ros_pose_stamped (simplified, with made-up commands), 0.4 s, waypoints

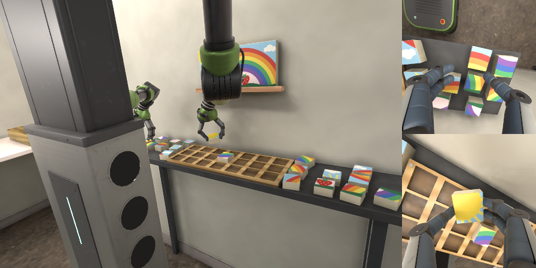R 495 89 88, 26 -4 -96, 52 -83 18, 45, tips 0 -31 145, 12 31 146, -12 31 146. L 383 435 88, -8 -2 -100, -5 100 -1, 53, tips 0 35 145, 12 -35 147, -12 -35 147. Base. Camera -329 -454 408, 77 57 -29, 57 -82 -10
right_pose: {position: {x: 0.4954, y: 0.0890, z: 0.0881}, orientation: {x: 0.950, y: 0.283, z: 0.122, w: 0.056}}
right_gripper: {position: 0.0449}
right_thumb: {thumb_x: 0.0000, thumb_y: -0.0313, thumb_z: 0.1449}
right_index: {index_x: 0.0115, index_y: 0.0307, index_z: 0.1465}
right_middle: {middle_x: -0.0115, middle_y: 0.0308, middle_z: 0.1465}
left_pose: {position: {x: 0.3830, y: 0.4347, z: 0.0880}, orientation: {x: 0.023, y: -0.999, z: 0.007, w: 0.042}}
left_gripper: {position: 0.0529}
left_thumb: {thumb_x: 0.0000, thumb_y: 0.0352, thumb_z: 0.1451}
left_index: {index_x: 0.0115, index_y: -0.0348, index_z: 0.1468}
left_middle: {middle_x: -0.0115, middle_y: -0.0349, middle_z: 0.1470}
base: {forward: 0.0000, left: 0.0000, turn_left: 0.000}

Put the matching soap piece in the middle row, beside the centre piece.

right_pose: {position: {x: 0.4927, y: 0.1927, z: 0.0825}, orientation: {x: 0.994, y: 0.019, z: 0.091, w: 0.052}}
right_gripper: {position: 0.0303}
right_thumb: {thumb_x: 0.0000, thumb_y: -0.0180, thumb_z: 0.1422}
right_index: {index_x: 0.0115, index_y: 0.0199, index_z: 0.1445}
right_middle: {middle_x: -0.0115, middle_y: 0.0201, middle_z: 0.1445}
left_pose: {position: {x: 0.3752, y: 0.5213, z: 0.0823}, orientation: {x: 0.030, y: -0.998, z: 0.004, w: 0.052}}
left_gripper: {position: 0.0533}
left_thumb: {thumb_x: 0.0000, thumb_y: 0.0354, thumb_z: 0.1452}
left_index: {index_x: 0.0115, index_y: -0.0351, index_z: 0.1470}
left_middle: {middle_x: -0.0115, middle_y: -0.0352, middle_z: 0.1472}
base: {forward: 0.0001, left: 0.0000, turn_left: 0.000}
